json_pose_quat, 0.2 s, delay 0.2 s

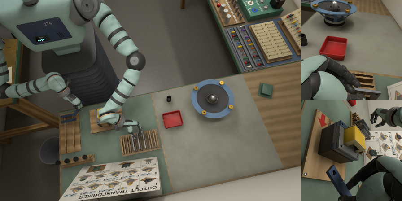R 331 -8 113, 27 -22 -94, 65 76 1, 5, tips 13 26 104, 13 51 105, 5 37 54. L 558 300 119, 74 12 -66, 38 -89 26, 12, tips 13 -27 104, 18 -52 105, 3 -52 105. Base. Camera 776 393 1097, -38 1 -93, 20 98 -7
{"right": {"position": [0.331, -0.008, 0.113], "rotation": [0.170, 0.343, 0.922, -0.057], "gripper": 0.005, "thumb": [0.013, 0.026, 0.104], "index": [0.013, 0.051, 0.105], "middle": [0.005, 0.037, 0.054]}, "left": {"position": [0.558, 0.300, 0.119], "rotation": [0.041, 0.881, 0.234, 0.409], "gripper": 0.012, "thumb": [0.013, -0.027, 0.104], "index": [0.018, -0.052, 0.105], "middle": [0.003, -0.052, 0.105]}, "base": [0.000, 0.000, 0.000]}

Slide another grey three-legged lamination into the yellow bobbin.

{"right": {"position": [0.328, 0.033, 0.112], "rotation": [0.173, 0.206, 0.962, -0.033], "gripper": 0.000, "thumb": [0.013, 0.032, 0.103], "index": [0.014, 0.045, 0.103], "middle": [0.005, 0.037, 0.055]}, "left": {"position": [0.568, 0.328, 0.105], "rotation": [0.018, 0.896, 0.091, 0.434], "middle": [0.003, -0.051, 0.105]}}
